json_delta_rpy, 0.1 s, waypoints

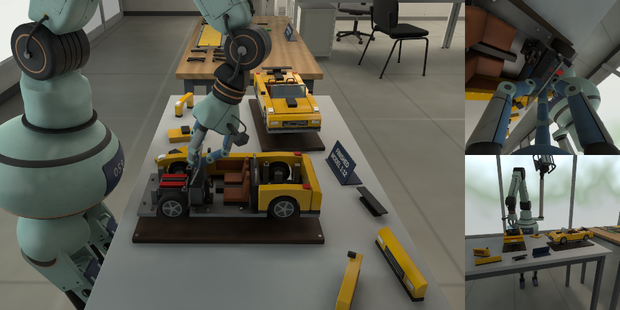R 308 -160 145, -40 0 -92, -91 -3 40, 1, tips 0 -10 145, 7 4 146, -5 4 146. Base. Camera 393 -854 550, -1 87 -49, 100 2 0

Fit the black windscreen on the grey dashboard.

{"arm": {"position": {"x": -0.2, "y": 0.0, "z": -1.2}, "grip": 0.08, "thumb": {"thumb_x": 0.0, "thumb_y": -8.9, "thumb_z": 0.6}, "index": {"index_x": 7.1, "index_y": 3.8, "index_z": 0.2}, "middle": {"middle_x": -7.6, "middle_y": 3.8, "middle_z": 0.1}}, "base": {"forward": 0.4, "left": 0.4, "turn_left": 0.0}}
